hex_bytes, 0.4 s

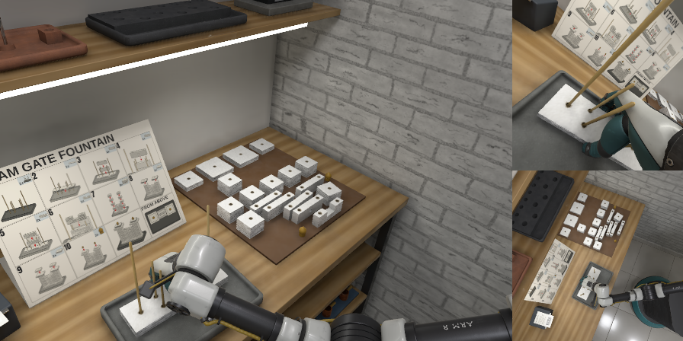R -147 744 588, -1 100 1, -67 -1 74, 70, tips 15 3 124, 21 88 125, 4 89 126, -13 89 121, -28 86 109. Base. Camera 1575, 3 56 83, 100 -6 0

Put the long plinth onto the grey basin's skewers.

80080080080080080020780074E7FD8018977FF7FF8728007FF8758008058787E6800800800
